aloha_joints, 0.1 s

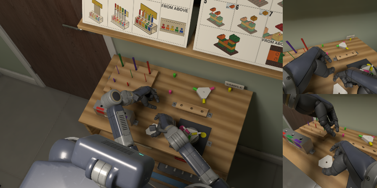R joints 30 29 -85 96 20 -49 62, 427 108 40, -12 56 -82, 98 20 0, 46, tips 15 5 124, 15 89 126, 7 44 75, -10 41 66, -22 39 60. L joints -47 35 75 103 11 -92 -17, 506 126 113, 0 -57 -82, -100 0 0, 9, tips 15 -30 124, 15 -64 126, 6 -43 74, -10 -41 66, -21 -39 59. Torso joints 610. Base. Camera -105 -265 1445, 41 30 -86, 38 -91 -14
[-0.821, 0.614, 1.312, 1.799, 0.189, -1.610, -0.301, 0.09, 0.015, -0.030, 0.124, 0.015, -0.064, 0.126, 0.006, -0.043, 0.074, -0.010, -0.041, 0.066, -0.021, -0.039, 0.059, 0.532, 0.506, -1.492, 1.672, 0.346, -0.851, 1.075, 0.48, 0.015, 0.005, 0.124, 0.015, 0.089, 0.126, 0.007, 0.044, 0.075, -0.010, 0.041, 0.066, -0.022, 0.039, 0.060, 0.610, 0.000, 0.000, 0.000]

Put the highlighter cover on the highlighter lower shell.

[-0.821, 0.614, 1.312, 1.799, 0.189, -1.610, -0.301, 0.09, 0.015, -0.029, 0.124, 0.015, -0.063, 0.126, 0.006, -0.044, 0.074, -0.010, -0.040, 0.066, -0.022, -0.039, 0.060, 0.534, 0.497, -1.496, 1.662, 0.338, -0.839, 1.072, 0.48, 0.015, 0.005, 0.124, 0.016, 0.089, 0.126, 0.007, 0.044, 0.075, -0.010, 0.041, 0.066, -0.021, 0.039, 0.059, 0.610, 0.000, 0.000, 0.000]
